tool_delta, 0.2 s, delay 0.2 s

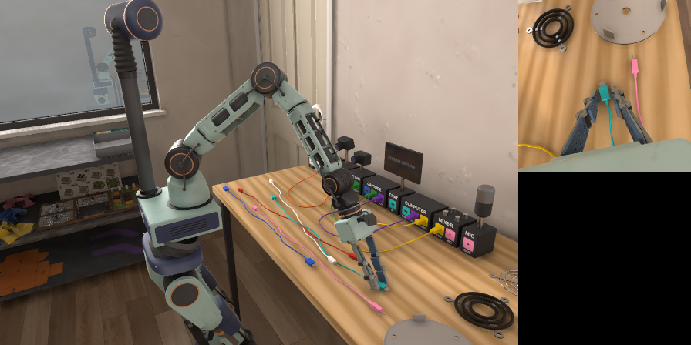R 278 660 854, 32 87 -38, -77 0 -63, 29. Base. Camera 685, -2 36 93, 100 6 0

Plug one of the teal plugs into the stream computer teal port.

R498500502500500500490 B500500500
